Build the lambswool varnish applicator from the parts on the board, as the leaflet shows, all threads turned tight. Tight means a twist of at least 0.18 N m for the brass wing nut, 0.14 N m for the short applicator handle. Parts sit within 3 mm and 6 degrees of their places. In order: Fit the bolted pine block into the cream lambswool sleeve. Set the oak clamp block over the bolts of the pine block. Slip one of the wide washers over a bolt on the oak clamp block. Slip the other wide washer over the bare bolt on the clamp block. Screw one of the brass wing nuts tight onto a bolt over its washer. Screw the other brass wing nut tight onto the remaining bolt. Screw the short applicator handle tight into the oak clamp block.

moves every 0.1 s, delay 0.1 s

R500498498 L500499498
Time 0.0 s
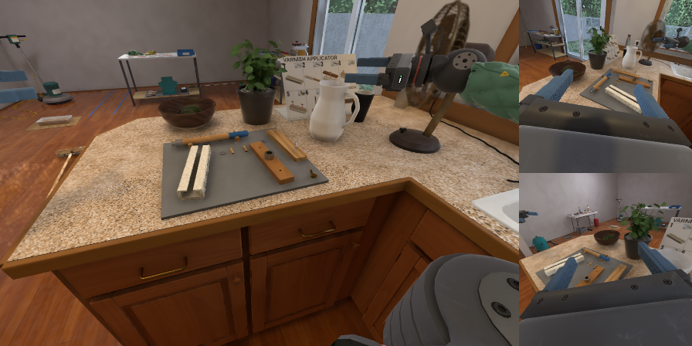C535 R564522410416507553551483584110e686551285 L384522372570507571570513430110e344615253

B501504496
B502513485
B504525471
B507537458
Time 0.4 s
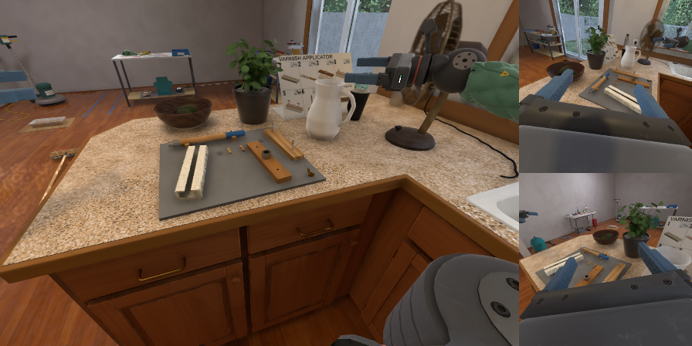C535 R564522410416507553551483584110e686550287 L384522372570507571570513430110e344615250

B509548447
R497498498 B511555438
B512558433
B513562428
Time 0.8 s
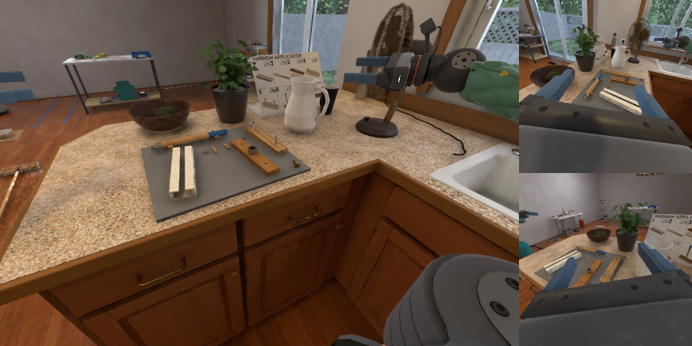C534 R563521410416507553551483584110e687550292 L384522372570507571570513430110e346615250

B513562430
B512557436
L500498499 B511551442
B508541452
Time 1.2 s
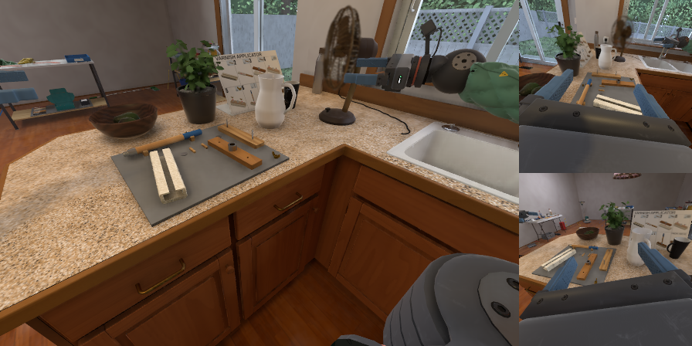C534 R564522411416507553551483584110e688551291 L384522372570507571570513430110e347615251

B505529466
B503517480
hold
hold
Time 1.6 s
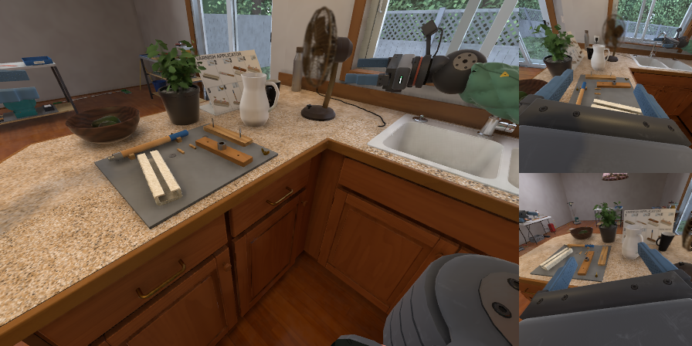C534 R565522411416507553552483584110e687551286 L385522372570507571570513430110e345615253

hold
hold
hold
hold
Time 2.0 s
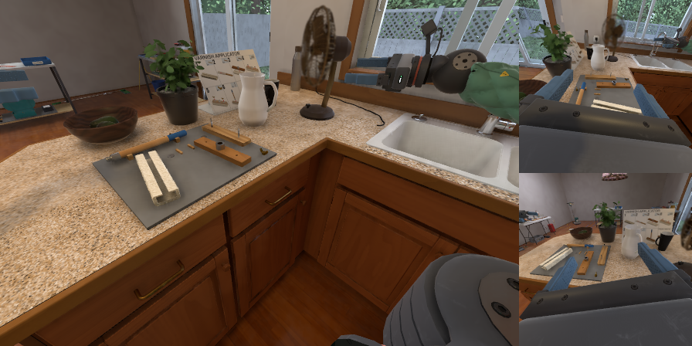C535 R564522410416507553551483584110e686551285 L385522372570507571570513430110e344615253

hold
hold
R492504501498493499464 L504504498494497505481
R481510502496484498500 L509511497487494510500
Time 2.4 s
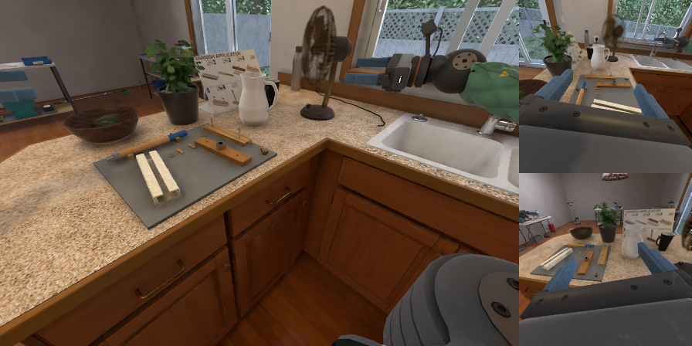C534 R563523411414508550548484586107e686552288 L385523372568512572571512431107e343613252

R471517505495476496500 L513516497480490515500
R466521507495470494500 L516522496475488518500
R462524508496469493500 L515522494473487519500e482447506
R459526509496471492500 L516522491471486518500e490448517
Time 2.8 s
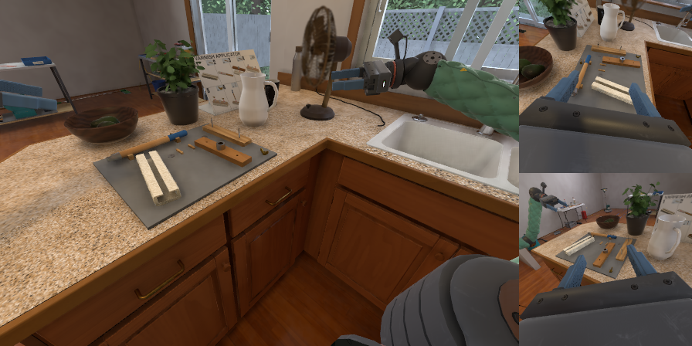C535 R551531414403516516514488598074e681557306 L391531371552546572578509438091e335599249

R456528512497478490500 L518523490470484516500e495450522
R456530515498486489500 L521525489471482514500
R456530517498494489500 L528527488473479510500
R456530518498500490500 L536530487476475507500e506457526
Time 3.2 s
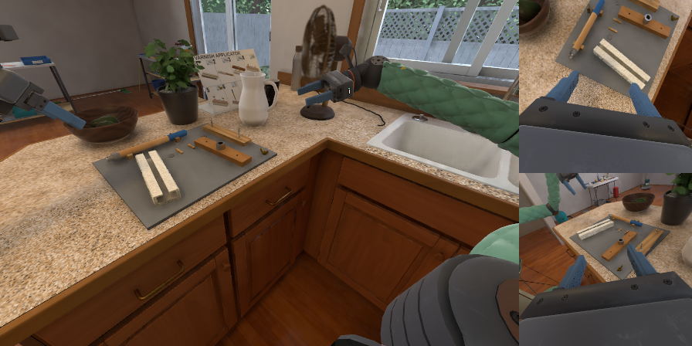C535 R532544420406531486484493598074e670553333 L400543367521582552590504457091e332577256

R456530519498504490500 L541533488481472504500e501442515
R456529521499507489500 L543533487485470501500e502436513
R456529522499512489500e481501524 L543534488490469499500e509457518
R458530523498517490500e474498531 L542534491497471498500e516488526
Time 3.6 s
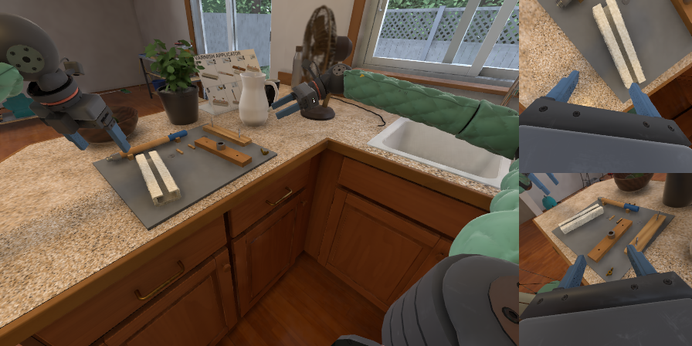C535 R513558429411545492490498599074e658550350 L418557363499595532600502498091e333553263

R463524522498522491500 L539528494506475500500
R469521519499525492500 L532523496513479502500
R474517516500526494500 L526518497517482504500
R477514515499526495500 L523515498519485507500e513497519
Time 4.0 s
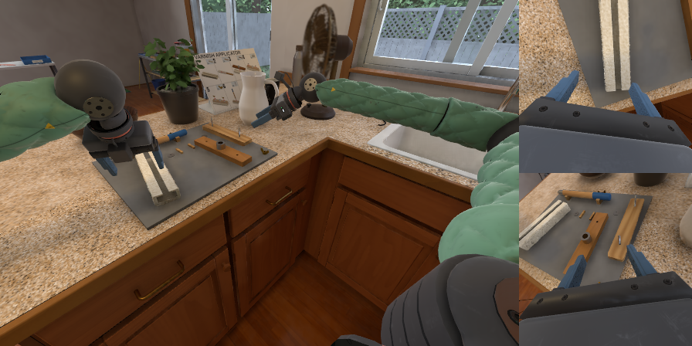C535 R498570438419556517521501598074e650549359 L433570361485591540594501534091e338551272

R480513514498525496500 L520513499520487509500e513481518
R482511513499524496500 L518510499519488509500e517477521
R484511510499522496500 L515509498516489509500e518477522
R488507508499517498500 L511506498512492507500e518476519
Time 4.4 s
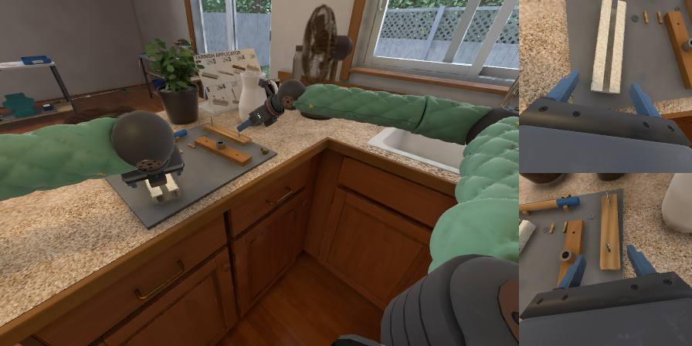C535 R489576444434562543554500584074e642547367 L441576361464573558585500552091e344544280

R495503503 L505503497506496503500e509486509
Le503498503
R500497498500501499500
hold
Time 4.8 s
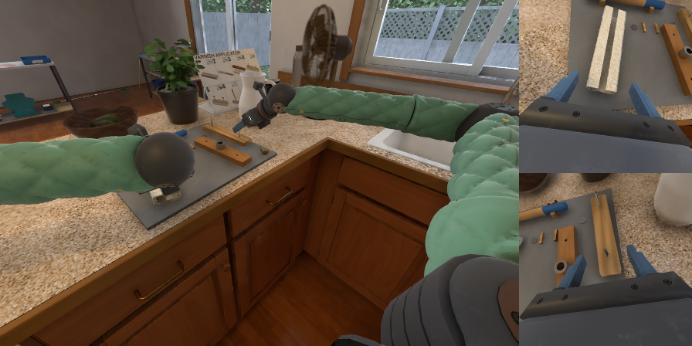C535 R487578446440563549563500577074e637546371 L443578361458566562582500557091e349537284

R500499499500500500500
R500499499
hold
L500498499
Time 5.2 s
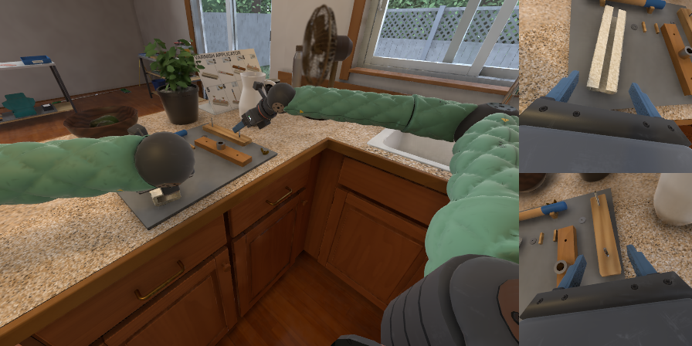C535 R487578446440563549564500577074e637546371 L443578361458567562582500557091e348538284

hold
R500498498
R500497497 L500498498
R500496497 L500497497
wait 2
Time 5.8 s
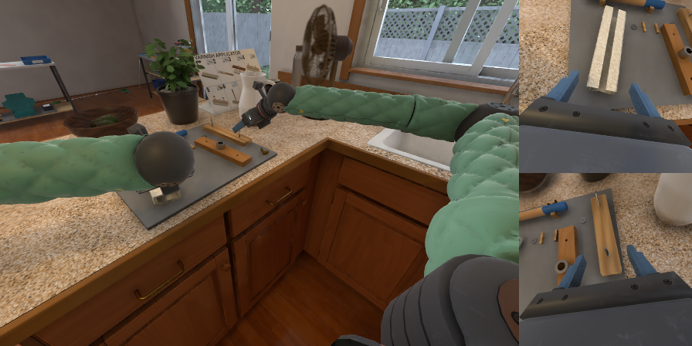C535 R487578446440563549564500577074e637546371 L443577360458567562582500557091e348537284

R499498498
hold
R498503500 L497503502e501497500
R494512504 L493511508e499487497
R491519506 L491518511e500492498
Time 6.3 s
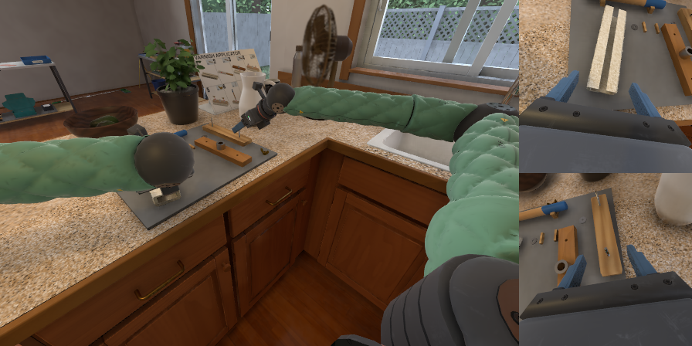C535 R486580447440563549564500577074e636547372 L442580362458566562582500557091e348534284

R491523506 L493522508
R493522504 L497523503500501500500
R497519501 L499520500
R500512499 L500514498
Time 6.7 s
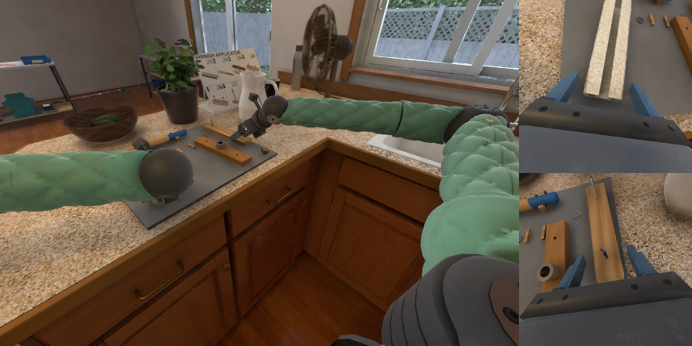C535 R483589449440563549564500577074e633548374 L440588365458567562583500556091e348536283

L500506497
hold
hold
R499498498500499500460 L500499499500500500460
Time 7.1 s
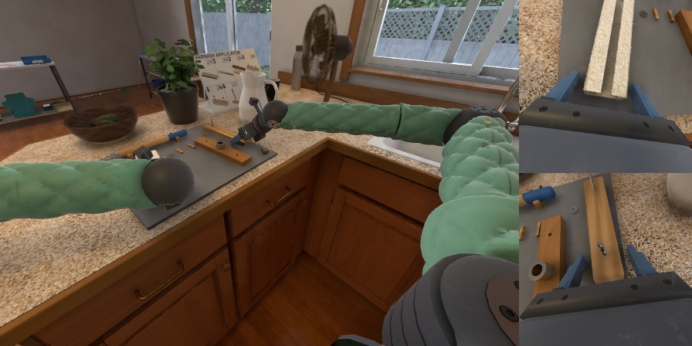C535 R483592449440563549564500577074e633549374 L440591365458566562583500556091e348539284

R499499498500499500460 L500499499500500500460
R500498499501500500460 L500499499500500500460
R500498499501500500460 L500499499500500500460
R500498498500500500490 L500498498500500500460
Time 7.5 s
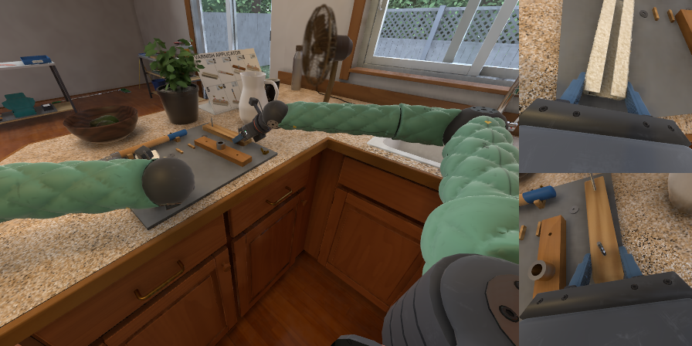C535 R483592449440563549563500578048e633549374 L440592365458566562583500556065e348539284

R500498498500500500490 L500498498500500500490
R500498498500500500490 L500498499500500500490
L500499499501500500490
hold
hold
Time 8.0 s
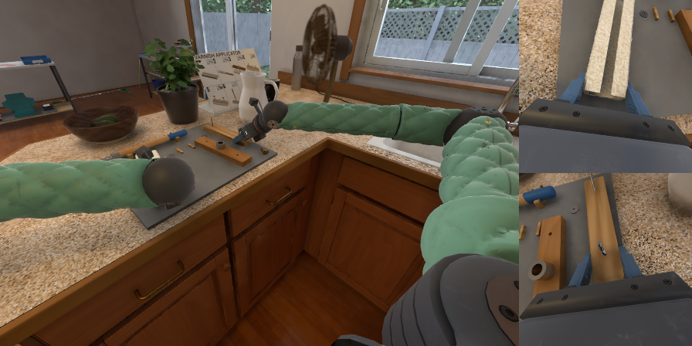C535 R483592449439563549563500578048e633549374 L440592365458566562583500556065e348539284

L500498499500500500500
hold
hold
R502485494500499500500 L494489497500505500500
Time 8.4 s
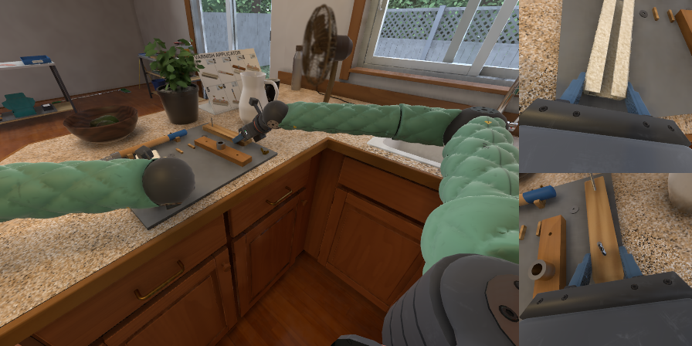C535 R483592449439563549563500578048e633549374 L440591365458566562583500556065e348539284

R505473487500497500500 L488481497500511500500
R511467472501492500500 L478484494501519500500e468493455
R517471460501488500500 L471493493501526500500e459501438
R521476453500487501500 L468497492501530500500e457506427
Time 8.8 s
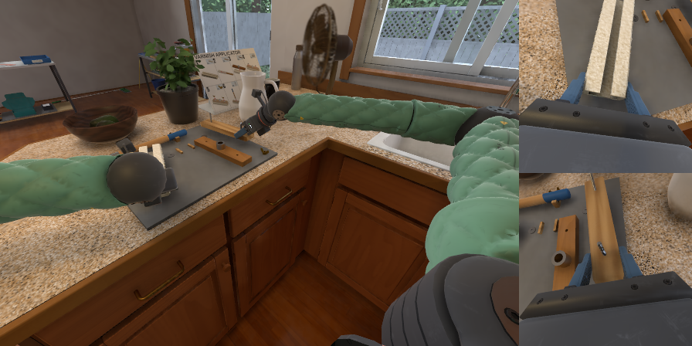C535 R487583441436563544557500582048e638548370 L434587363472566569593500537065e340536272

R523483450500487501500 L467499493500531500500e463507426
R524492450500487500500 L467499494500531500500e471506430
R524497451500487500500 L469499494500530500500e479502438
R524499452500487500500 L469500496500529500500e486495448
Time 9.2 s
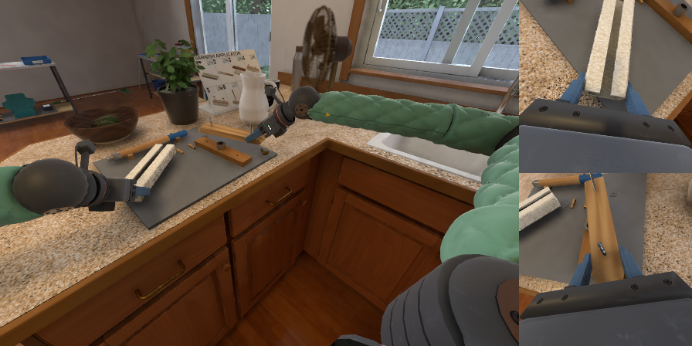C535 R497577421429563531540499592048e652550358 L421587362506567574600500492065e324538242

R523500454500487501500 L470500497500527499500e492486459
R519501459499489501500 L473498499501523499500e497482473
R517505464499491500500 L476497501501520500500
R515507467500491500500 L479498503500519500500
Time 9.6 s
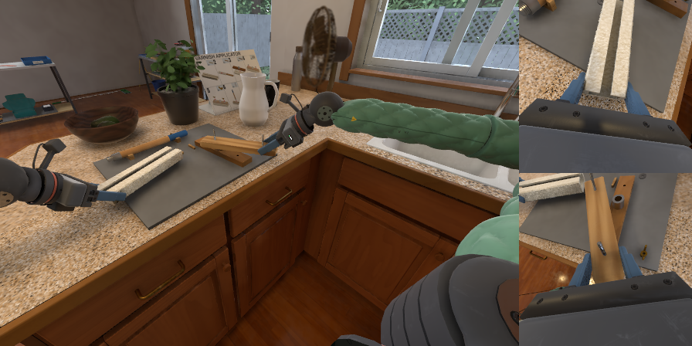C535 R506578402424563518523500597048e663552345 L409587361533566567589500455065e320532222

R514509468500491500500 L481499506500520500500e497523500
R515511468500491500500 L484499510501521500500e498534510
R515514468500491501500 L487500513501522500500
R512516475500493501500e509506483 L492498519501525500500
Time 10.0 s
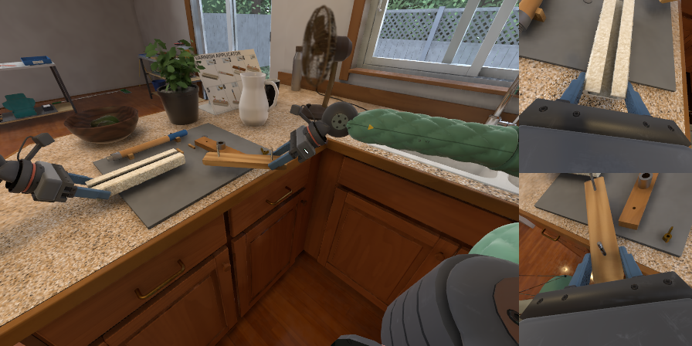C535 R514583387423563506508500600048e671554332 L400587366554567551569500427065e319542222

R508519483500496500500 L498499524500529500500
R504512493500498500500 L506500528500530499500
R501505497 L512501529501530499500
L515502527501529500500
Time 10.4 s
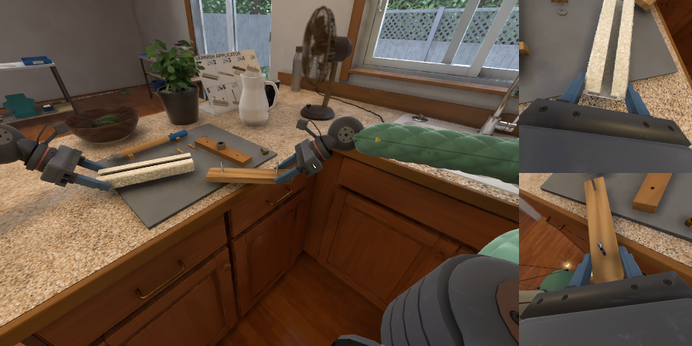C535 R516589383422563503504500600048e673556328 L401587376570566527536499407065e322551238

L515501526501529500500e530510568
L512505520500523500500
L507511511500513500500
L502509503501505500500
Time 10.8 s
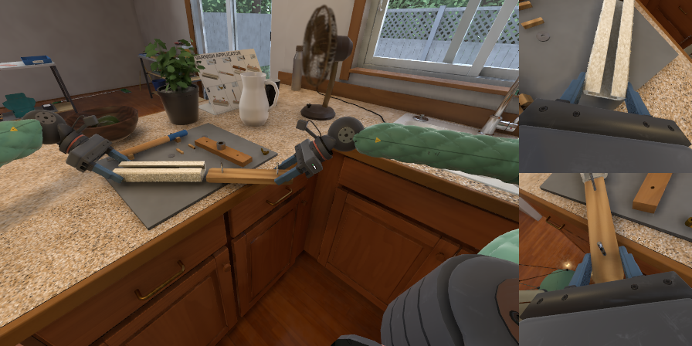C535 R516590383422563503504500600048e673556327 L407590386575566499499499400065e332555262

hold
R499497498500500501500 L500498498
L501499499500500500500
hold
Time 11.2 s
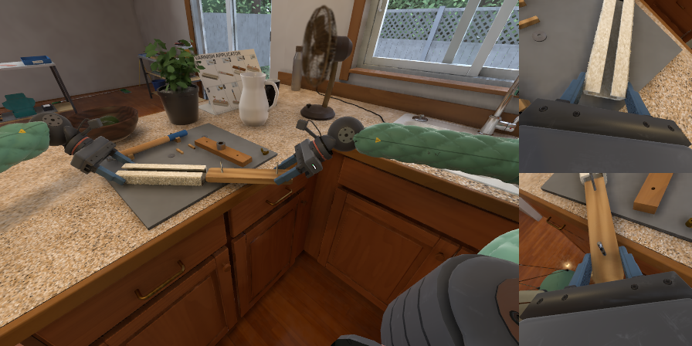C535 R516589383422563503504500600048e673556328 L407592387575566498497500400065e334557265

hold
hold
R500498498
hold
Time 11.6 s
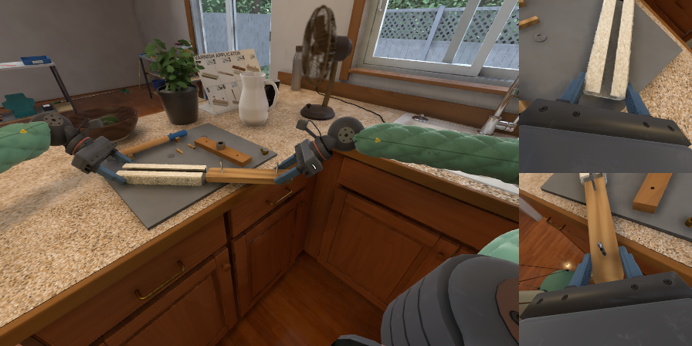C535 R516589383422563503504500600048e673556327 L407592387575566497496500400065e334557265

hold
hold
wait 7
R494498499 L499498499500501499500
R488498499
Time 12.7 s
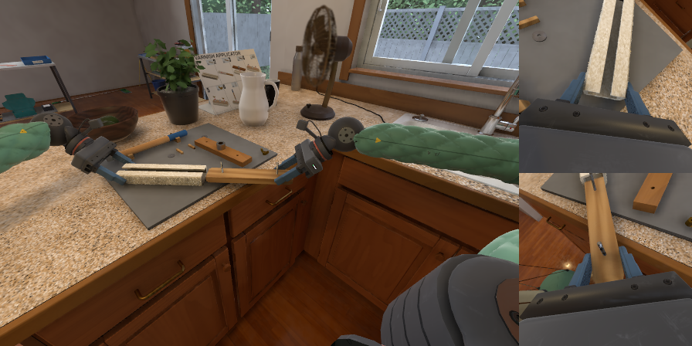C535 R515589383422563503504500600048e672555328 L407592387575566497496500400065e334557265

R485498499
R485498499 L500499499500500499500
R483498499
R479498500
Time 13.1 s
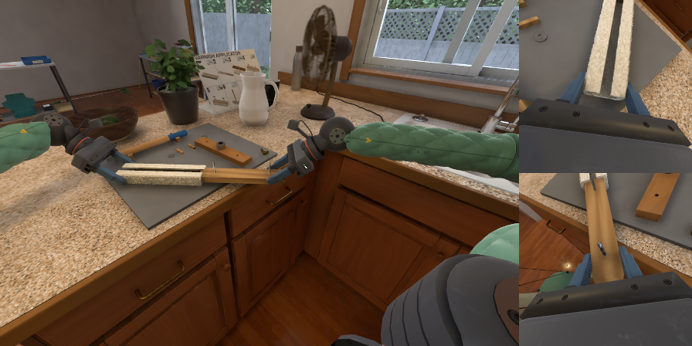C535 R508589383422563503504500600048e669554335 L407592387576565497496500400065e334557266

R471498500
R463498500
R459498500
R459498500
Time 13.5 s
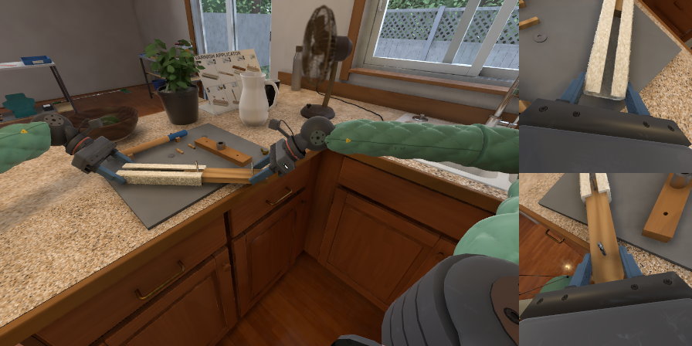C535 R496590383422563503504500600048e662552346 L407592387576565497496500400065e334558266

R458498500
R458498500
R460498500e461493537
R462497500e461493534
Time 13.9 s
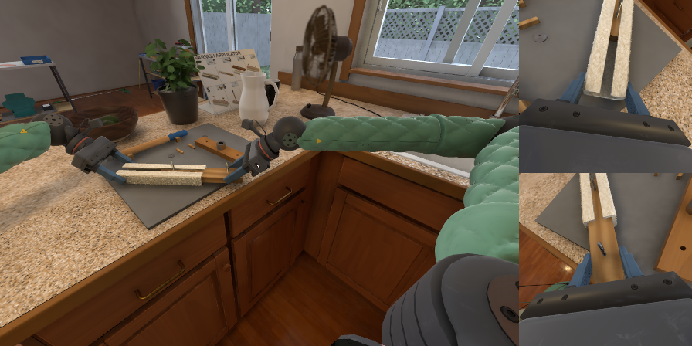C535 R476590384422563503504500600048e644550366 L407592387576565497496500400065e335557265

R469497499e467495527
R477498499
R488497499
R496498498
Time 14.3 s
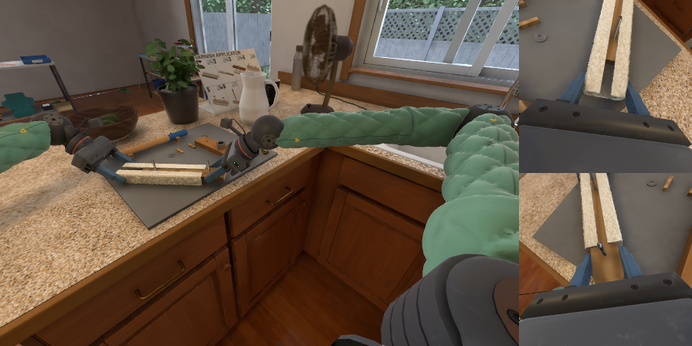C535 R466589384422563503504500600048e634548374 L407592387576565497496500400065e335557265

hold
hold
R500498499500500500514
hold
hold
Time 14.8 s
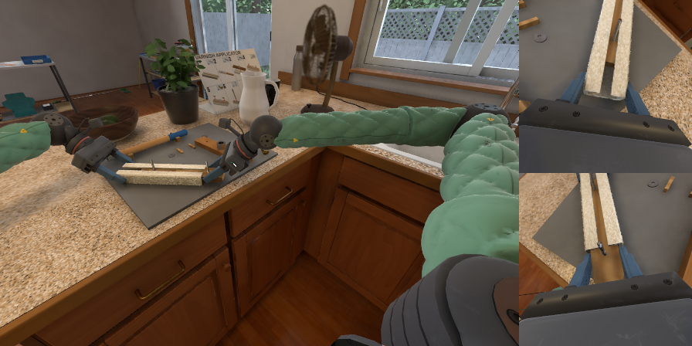C535 R465589384422563503504500600048e634548374 L407592387576565497496500400065e335557265

hold
R502499498
R515500498
R529501497
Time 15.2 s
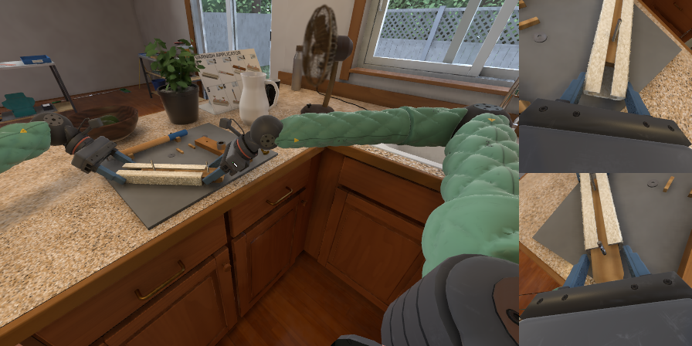C535 R468590384422563503504500600062e637548372 L408592387576565497496500400065e335557265

R536501497
R533501497501500500500
R519501497
hold
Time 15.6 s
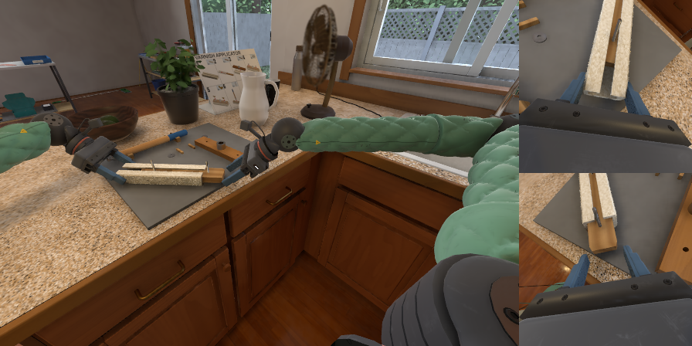C535 R481591384422562504504499600062e648550362 L407592387576565497496500400065e334557265

hold
R499499499500500500472
hold
hold
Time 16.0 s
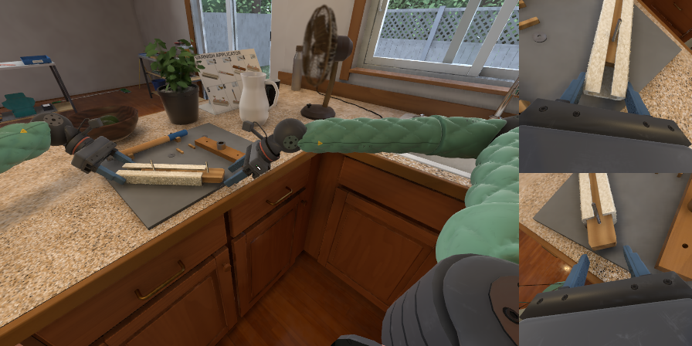C535 R481591384422563504504499600056e648550362 L407592387576565497496500400065e335557265

hold
R498498498
R489498499
R478498500
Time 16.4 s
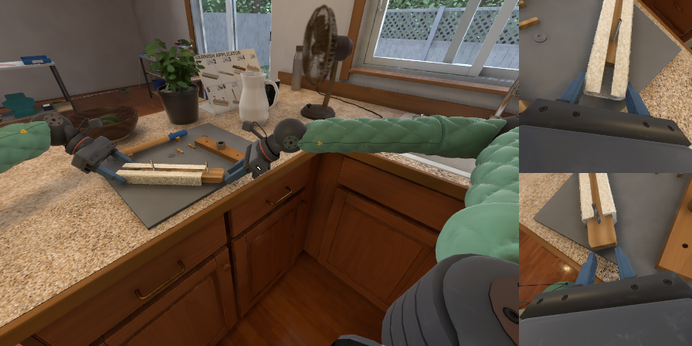C535 R480591384422563504504499600034e648550362 L407592387576565497496500400065e335557265

R471499500
R471499500e468495526
R477498499e475494520
R484498499
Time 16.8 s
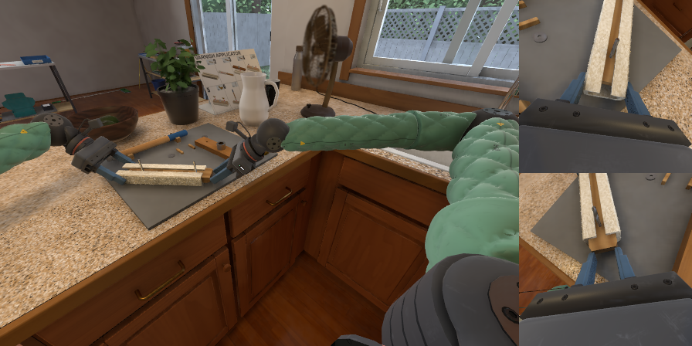C535 R468591384422563503504500600034e636548372 L407591387576565497495500400065e335557265

R489498499
R492497499
R496499499
hold
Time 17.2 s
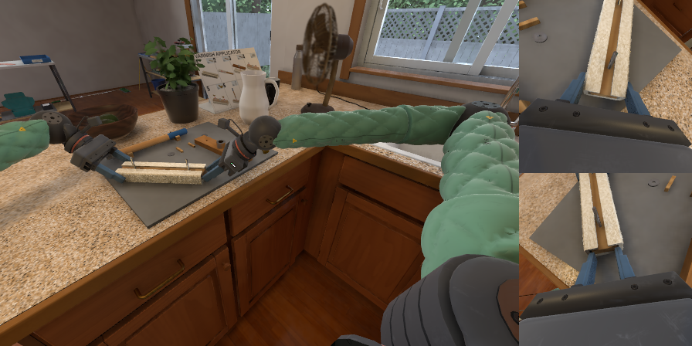C535 R464589384422563504504500600034e633546374 L407590387576565497496500400065e335557265

R501498498
R502498498
hold
hold
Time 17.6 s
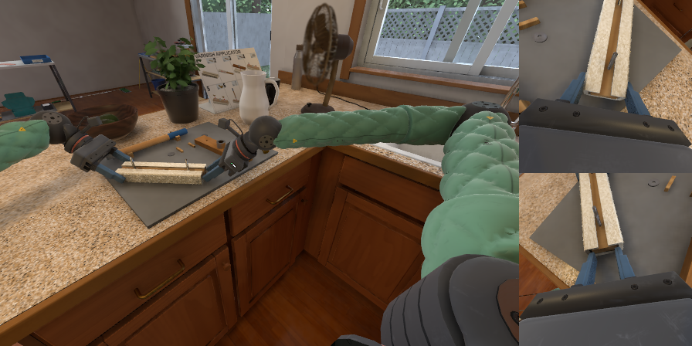C535 R465589384422563504504499600034e634547374 L407590387576565497496500400065e335557265

hold
R500487499
R501475502500502500500
R503470517500509499500
R506474535499517499520
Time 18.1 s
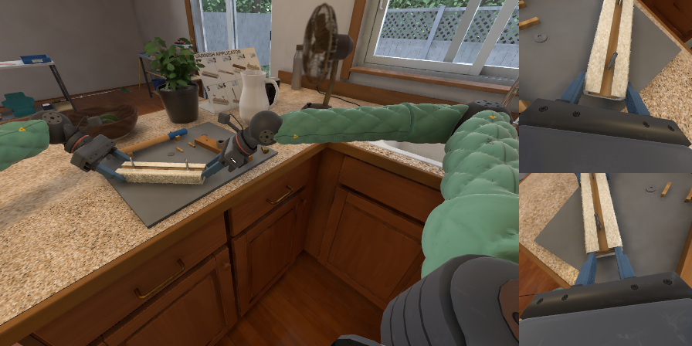C535 R465585385422563504505500600034e634546374 L407590387576565497496500400065e335557265

R508481548499522499500
R510489554500525499500e494495505
R511492555500526499500e491495507
R511492553500526500500e486495509
